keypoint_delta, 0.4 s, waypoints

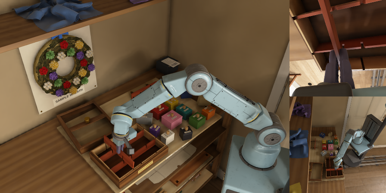R -111 903 801, -12 99 -2, 73 10 68, 4. Camera 1015, 0 60 80, 100 0 0

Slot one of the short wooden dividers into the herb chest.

R503508501497501508491500502
